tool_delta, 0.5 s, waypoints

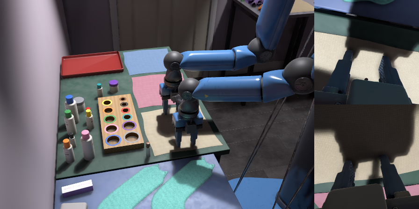R 63 751 969, 0 100 0, -97 0 -23, 44. L 106 751 784, 0 100 0, -97 0 -23, 45. Base. Camera 1565, 0 60 80, 100 -1 0

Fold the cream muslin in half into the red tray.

R500500503500500500499 L500501503
